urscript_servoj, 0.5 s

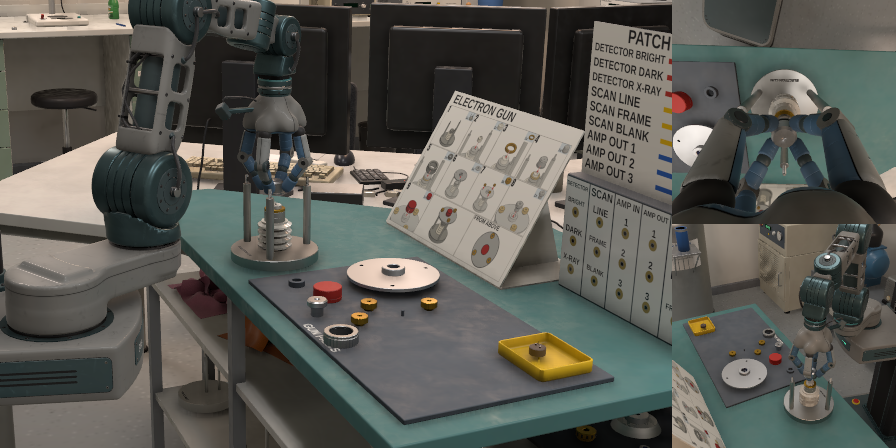R joints -42 -9 9 101 0 70 -11, 411 388 145, 0 0 -100, 48 88 0, 27, tips 0 -23 157, 23 0 157, 0 23 157, -23 0 157. Torso joints 585. Base. Camera 217 -1446 625, 16 94 -29, 99 -16 2
servoj([-0.7332, -0.1521, 0.1598, 1.7567, 0.0024, 1.2273, -0.1925])
rq_move(212)
set_thumb([0.000, -0.023, 0.157])
set_index([0.023, 0.000, 0.157])
set_middle([0.000, 0.023, 0.157])
set_ring([-0.023, 0.000, 0.157])
set_torso([0.585])
set_base([0.000, 0.000, 0.0000])

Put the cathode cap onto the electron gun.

servoj([-0.7302, -0.1580, 0.1823, 1.8151, 0.0016, 1.1431, -0.1890])
rq_move(236)
set_thumb([0.000, -0.013, 0.153])
set_index([0.006, -0.001, 0.149])
set_middle([0.000, 0.007, 0.148])
set_ring([-0.007, -0.001, 0.150])
set_base([0.000, 0.000, 0.0004])
